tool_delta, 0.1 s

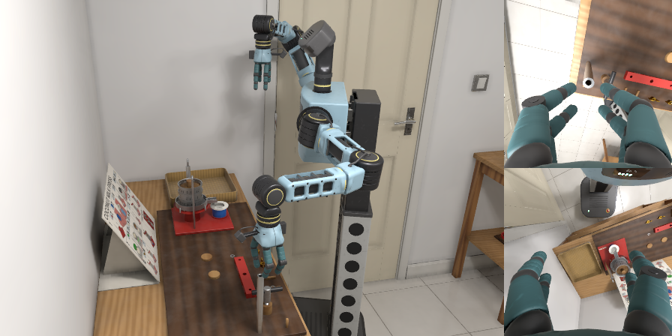R 45 441 1837, 0 100 0, -13 0 -99, 112, tips 19 -66 131, 19 66 131, -19 66 131, -19 -66 131. L 48 741 1046, 0 100 0, -42 0 91, 32, tips 19 24 131, 19 -24 131, -19 -24 131, -19 24 131. Base. Camera 967, 0 40 92, 100 -1 0

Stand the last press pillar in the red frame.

R500500500500500500500 L500501516500500500499t500501500i500500500m500500500r500500500
